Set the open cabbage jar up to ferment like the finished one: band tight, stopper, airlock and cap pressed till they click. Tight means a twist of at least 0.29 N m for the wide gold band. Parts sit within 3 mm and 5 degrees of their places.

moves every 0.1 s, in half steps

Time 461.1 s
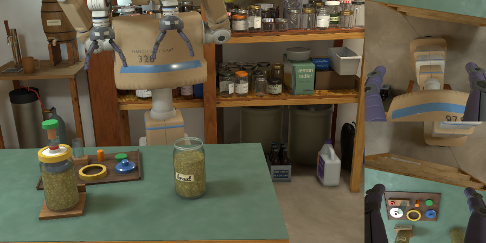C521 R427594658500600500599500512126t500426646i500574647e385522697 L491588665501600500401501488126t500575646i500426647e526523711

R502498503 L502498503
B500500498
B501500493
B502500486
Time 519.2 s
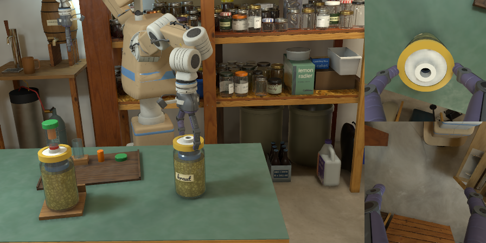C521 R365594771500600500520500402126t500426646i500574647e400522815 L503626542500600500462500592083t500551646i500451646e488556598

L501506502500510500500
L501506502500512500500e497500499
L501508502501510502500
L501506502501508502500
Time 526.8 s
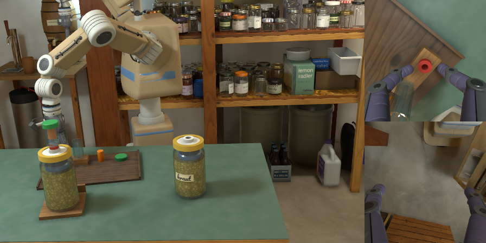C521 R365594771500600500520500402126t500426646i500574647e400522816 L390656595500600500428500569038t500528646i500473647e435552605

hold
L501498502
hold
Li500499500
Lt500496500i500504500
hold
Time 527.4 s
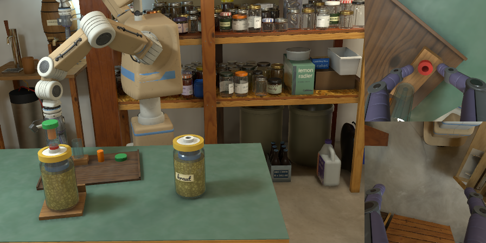C521 R365594771500600500520500402126t500426646i500574647e400522816 L390657595500600500428500569036t500527646i500474646e434552605

L502498503t500499500
Lt500502500i500504500
Li500504500
Li500504500
Li500504500
Li500504500
Li500504500
Li500500501
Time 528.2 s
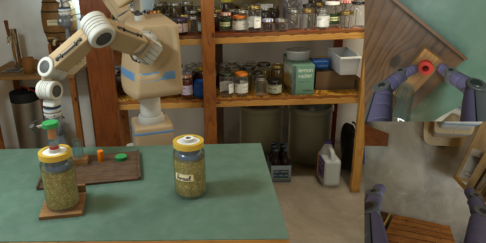C521 R365594771500600500520500402126t500426646i500574647e400522816 L390657595500600500428500569030t500527646i500480646e434552605

Lt500496499i500505498
Lt500493499i500509497
Li500509497
Lt500495499i500507498
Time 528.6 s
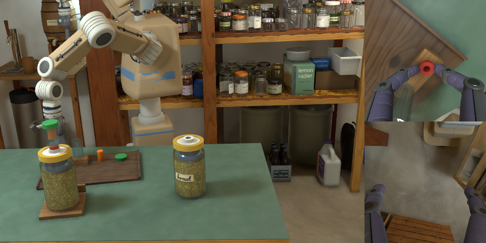C521 R365594771500600500520500402126t500426646i500574647e400522816 L390657595500600500428500569021t500522645i500484645e434552605

Lt500496499i500508498
Lt500497500i500506499
L501494502t500499500i500503500
L501484502i500502500
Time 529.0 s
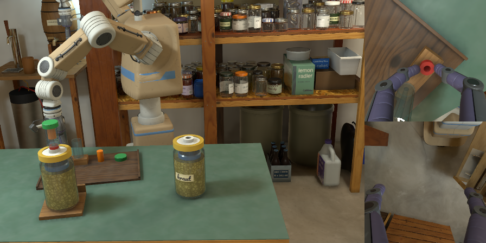C521 R365594771500600500520500402126t500426646i500574647e400522816 L390657595500600500428500569021t500522645i500484646e434552605

L501472502
L502450503t500498500i500504499
L505430501500498500500
L511412498500492500500
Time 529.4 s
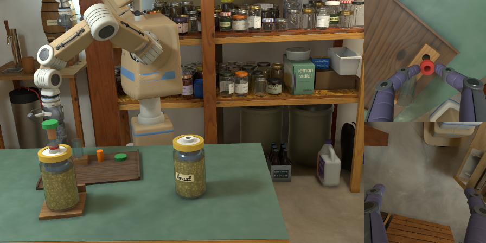C521 R365594771500600500520500402126t500426646i500574647e400522816 L390648595500600500427500569021t500523646i500485646e438547606

L520402495500488500500t500497499
L538406486500484500500t500496499i500504499
L558422477499480498500t500495498i500506498
L578438467499478498500i500507498e566482493
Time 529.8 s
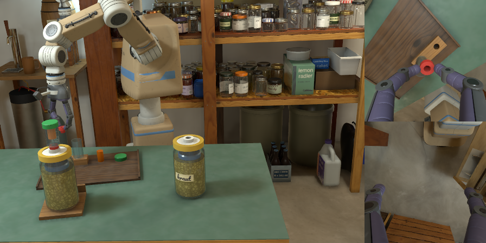C521 R365594771500600500520500402126t500426646i500574647e400522816 L400627590499600500418499558020t500522645i500485646e449537608

L590456460501478497500t500495498i500508497
L598470457501480497500t500494499i500509497
L601478455499480498500
L603482457499478498500
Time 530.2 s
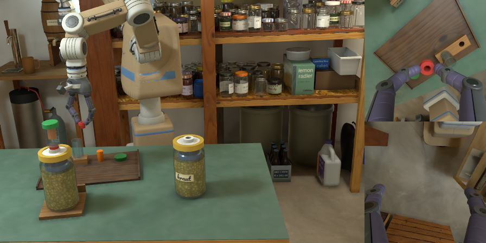C521 R365594771500600500520500402126t500426646i500574647e400522816 L418622581499600501411499546019t500522646i500486646e467537605

L603482457499478498500t500494498
L604482456499478498500
L604482456498480497500e543486521
L604482456498480497500e532482523
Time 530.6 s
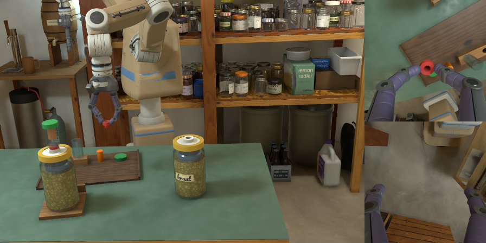C521 R365594771500600500520500402126t500426646i500574647e400522816 L442618570499600501405499530019t500522646i500486646e481536608

L603480457499478498500
L601480455499478498500
L601482455498480497500
L601482458498480497500
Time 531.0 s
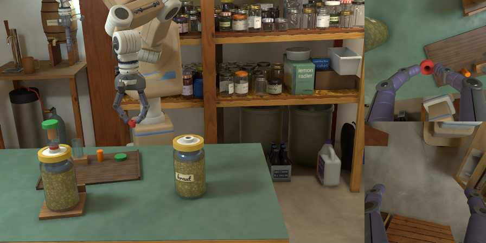C521 R365594771500600500520500402126t500426646i500574647e400522816 L464615560499600501401499514019t500522646i500486646e487535610

L601480458499480498500
L603480457499480498500
L600482456499480498500
L600486456499478498500
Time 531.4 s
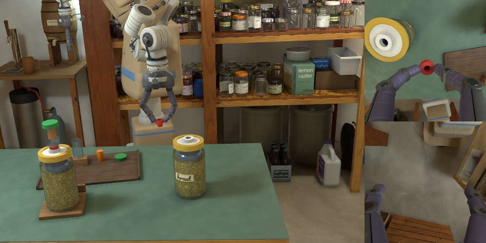C521 R365594771500600500520500402126t500426646i500574647e400522816 L486611550499600501400499499019t500522646i500486646e486537608

L596492458499478498500
L582502465499480498500
L565512473498482497500
L540520485498482497500
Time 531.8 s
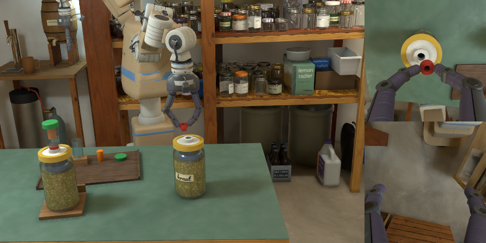C521 R365594771500600500520500402126t500426646i500574647e400522816 L502613542500600500401500483019t500522646i500486646e483546601

L519520496497484499500
L507510500t500495499i500507498
L502502503500498500500t500497499i500504499
hold
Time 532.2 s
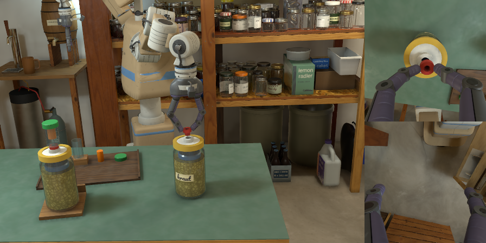C521 R365594771500600500520500402126t500426646i500574647e400522816 L503616542499600500402499478020t500522646i500485646e484549600

Lt500497499i500504499
hold
L504500502
L507504503
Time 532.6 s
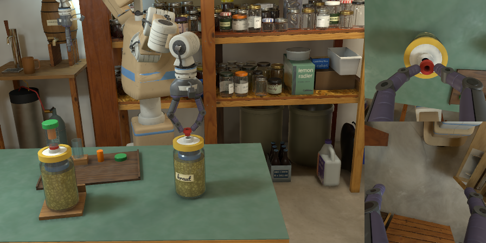C521 R365594771500600500520500402126t500426646i500574647e400522816 L503616542500600500402500478020t500522646i500485646e484549600

L505506504
L502506503
L502506503
L502508503
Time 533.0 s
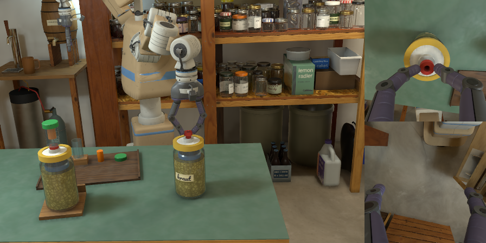C521 R365594771500600500520500402126t500426646i500574647e400522816 L503618542500600500402500478020t500522646i500485646e485550600

L502506503
L501504502
hold
L500498504
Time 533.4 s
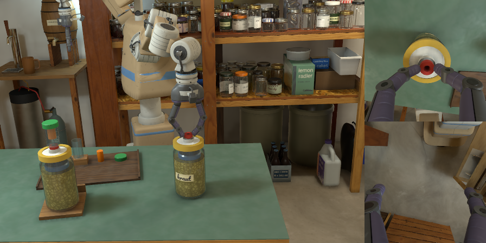C521 R365594771500600500520500402126t500426646i500574647e400522816 L503619542500600500402500478020t500522646i500485646e485551599

hold
hold
L501494502t500498500i500503499
L501492502t500499500i500501500
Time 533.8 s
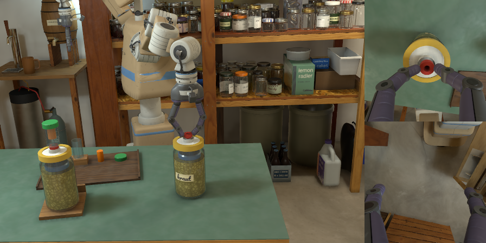C521 R365594771500600500520500402126t500426646i500574647e400522816 L503619542500600500402500478021t500522646i500485646e485550599

L502490503t500501500i500499500
L502488503t500503500i500497500
L499488503i500497500
L497490502i500496500
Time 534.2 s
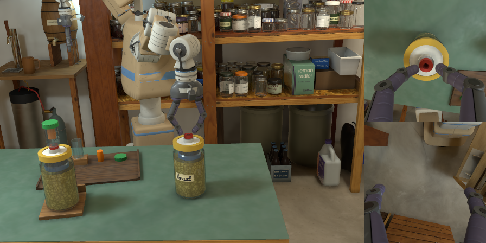C521 R365594771500600500520500402126t500426646i500574647e400522816 L503617542500600500402500478027t500525646i500482647e484550599

Lt500498500i500495500
hold
hold
Lt500494500i500505500
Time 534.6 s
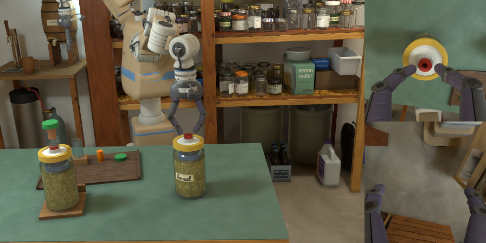C521 R365594771500600500520500402126t500426646i500574647e400522816 L503617542500600500402500478028t500523646i500478647e484550599

Li500505500
Lt500494500i500505500
Lt500494500i500505500
Lt500494500i500505500
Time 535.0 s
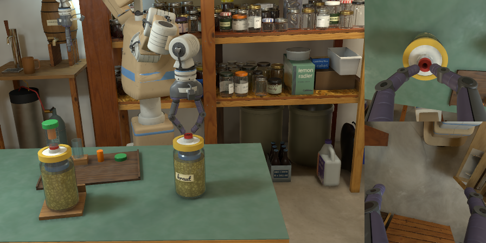C521 R365594771500600500520500402126t500426646i500574647e400522816 L503617542500600500402500478013t500514646i500484647e484550599

Lt500494500i500505500
Lt500494500i500505500
Lt500494500i500505500
Lt500495500i500505500
